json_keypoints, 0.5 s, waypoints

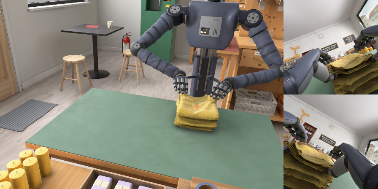R 543 -64 94, 81 23 -55, 56 1 83, 42, tips 14 17 125, 21 74 125, 4 74 125, -13 75 122, -28 76 109. L 540 68 94, 78 -36 -52, -56 -2 -83, 42, tips 15 -17 125, 21 -74 125, 4 -74 125, -12 -75 122, -28 -76 109. Base. Camera 1622 26 583, -87 -25 -43, -30 95 3
{"right": {"points": [446.6, -91.7, 159.5, 526.0, -64.4, 68.3, 560.5, -63.6, 119.6], "thumb": [14.5, 17.0, 124.5], "index": [20.7, 73.9, 125.2], "middle": [3.6, 73.9, 125.3], "ring": [-12.7, 74.7, 121.9], "little": [-27.7, 76.5, 109.4]}, "left": {"points": [446.9, 111.1, 155.7, 523.2, 67.8, 68.1, 557.7, 68.8, 119.6], "thumb": [15.3, -17.0, 124.8], "index": [20.9, -74.0, 125.3], "middle": [4.0, -74.1, 125.3], "ring": [-12.4, -74.8, 121.5], "little": [-27.7, -76.4, 109.2]}, "base": [0.0, 0.0, 0.000]}

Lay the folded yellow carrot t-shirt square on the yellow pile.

{"right": {"points": [445.1, -103.6, 158.7, 523.8, -76.8, 66.4, 559.8, -75.7, 119.8], "thumb": [13.5, 14.9, 124.5], "middle": [3.7, 73.9, 125.3], "ring": [-12.6, 74.8, 121.8], "little": [-27.6, 76.7, 109.4]}, "left": {"points": [444.6, 122.6, 154.9, 520.2, 79.6, 66.2, 556.0, 80.5, 119.5], "thumb": [12.8, -15.2, 124.8], "index": [20.9, -74.1, 125.2], "ring": [-12.4, -74.6, 121.5], "little": [-27.7, -76.6, 109.1]}}
